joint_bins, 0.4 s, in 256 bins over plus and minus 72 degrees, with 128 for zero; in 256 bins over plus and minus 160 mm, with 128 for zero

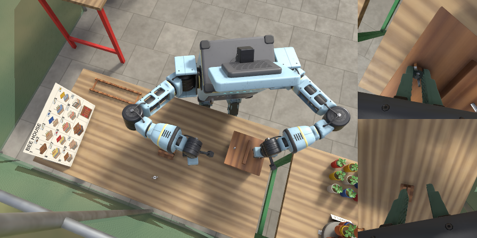R joints 125 54 -94 115 -77 95 -28, 418 -250 280, 0 0 -100, 100 0 0, 34. L joints 118 33 -107 113 -86 76 75, 419 125 158, 0 -1 -100, -5 -100 1, 16. Torso joints 473. Base. Camera 659 -291 1540, -34 -1 -94, 7 100 -3

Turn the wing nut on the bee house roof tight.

128 128 128 128 128 128 128 78 127 128 130 128 127 129 41 0 128 128 128 128
